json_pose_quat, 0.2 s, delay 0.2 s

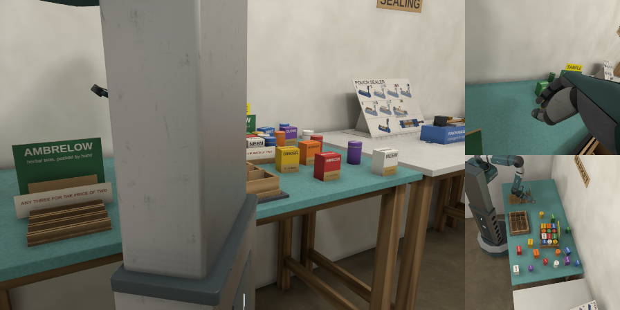R 226 -444 147, 45 -32 -83, -19 -95 26, 12, tips 15 33 124, 21 60 125, 4 61 125. Base. Camera -232 404 322, 21 -95 -25, -98 -21 0
{"arm": {"position": [0.226, -0.444, 0.147], "rotation": [0.150, 0.956, -0.061, 0.245], "gripper": 0.012, "thumb": [0.015, 0.033, 0.124], "index": [0.021, 0.060, 0.125], "middle": [0.004, 0.061, 0.125]}, "base": [0.000, 0.000, 0.000]}

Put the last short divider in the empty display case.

{"arm": {"position": [0.324, -0.443, 0.170], "rotation": [0.136, 0.963, 0.065, 0.224]}}
